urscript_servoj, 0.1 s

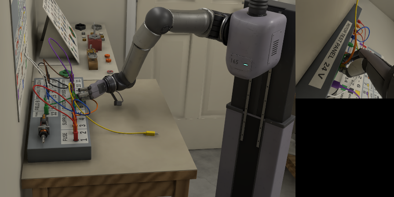R joints 107 6 -32 110 0 83 -40, 504 -430 947, 54 -79 -30, 84 50 20, 6, tips 8 31 103, 19 48 106, 4 51 105, -9 36 47. Torso joints 816. Base. Camera 1588 753 1700, -71 -56 -42, -64 77 5
servoj([1.8668, 0.0963, -0.5641, 1.9226, -0.0003, 1.4531, -0.7064])
rq_move(237)
set_thumb([0.008, 0.031, 0.103])
set_index([0.019, 0.048, 0.106])
set_middle([0.004, 0.051, 0.105])
set_ring([-0.009, 0.036, 0.047])
set_torso([0.816])
set_base([0.000, 0.000, 0.0000])

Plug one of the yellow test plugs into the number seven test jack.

servoj([1.8610, 0.0959, -0.5672, 1.9217, -0.0091, 1.4375, -0.7067])
rq_move(255)
set_thumb([0.019, 0.070, 0.078])
set_index([0.015, 0.025, 0.094])
set_middle([0.004, 0.030, 0.093])
set_base([0.000, 0.000, -0.0001])
